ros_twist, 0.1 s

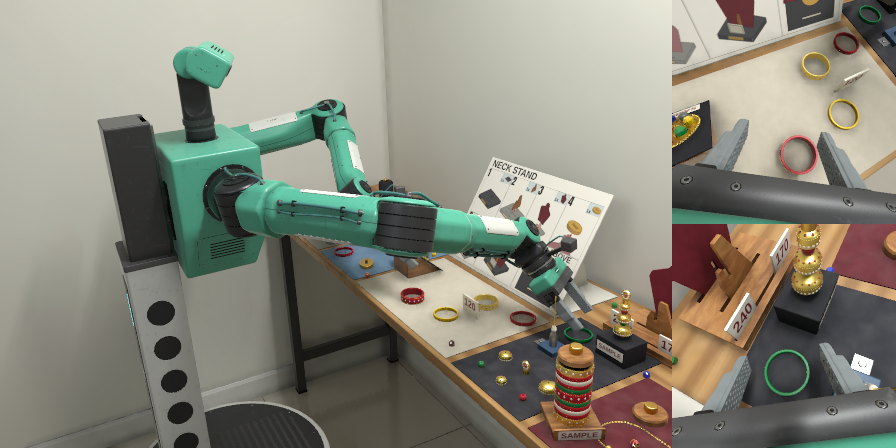R 664 -623 52, 36 -56 -75, -85 -53 0, 75. L 478 -261 102, 54 -39 -75, -59 -81 -1, 75. Base. Camera -236 -1471 732, 36 86 -36, 91 -42 -7

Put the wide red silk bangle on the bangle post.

right_twist: {linear: {x: 0.000, y: 0.000, z: 0.000}, angular: {x: 0.00, y: 0.00, z: 0.00}}
right_gripper: {position: 0.075}
left_twist: {linear: {x: -0.046, y: -0.044, z: -0.123}, angular: {x: 0.00, y: 0.00, z: 0.00}}
left_gripper: {position: 0.075}
cmd_vel: {linear: {x: 0.000, y: 0.000}, angular: {z: 0.00}}
